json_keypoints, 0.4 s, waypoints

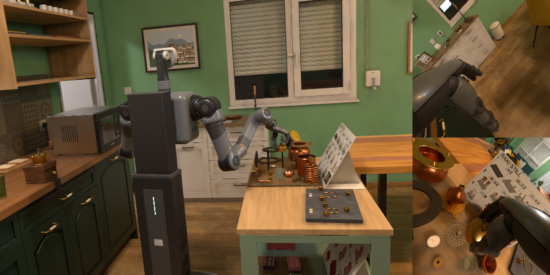R 418 -502 959, 1 0 -100, 49 -87 0, 50, tips 17 13 124, 26 79 125, 6 79 124, -14 43 56. L 520 346 1056, 0 0 -100, -100 9 0, 96, tips 17 13 122, 29 -106 123, 6 -107 125, -18 -107 121. Base. Camera -1669 -895 1464, 91 37 -20, 36 -93 -8
{"right": {"points": [417.6, -502.5, 1079.4, 401.2, -471.8, 959.4, 435.4, -532.6, 959.4], "thumb": [16.8, 12.6, 123.7], "index": [26.5, 78.9, 124.7], "middle": [5.6, 78.7, 124.4], "ring": [-13.6, 43.3, 56.1]}, "left": {"points": [519.4, 345.9, 1175.8, 462.3, 350.9, 1055.6, 577.8, 340.4, 1056.1], "thumb": [16.9, 12.6, 122.0], "index": [29.1, -106.0, 123.5], "middle": [5.6, -106.9, 124.6], "ring": [-18.0, -107.0, 121.0]}, "base": [0.0, 0.0, 0.000]}

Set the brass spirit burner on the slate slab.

{"right": {"points": [302.4, -590.9, 1071.2, 292.5, -565.4, 951.2, 311.0, -617.2, 951.2], "thumb": [21.8, 56.8, 109.5], "index": [24.5, 54.2, 118.9], "middle": [5.6, 56.3, 117.5], "ring": [-13.4, 43.4, 56.1]}, "left": {"points": [519.5, 346.2, 1175.8, 462.3, 351.2, 1055.5, 577.8, 340.6, 1056.1]}}
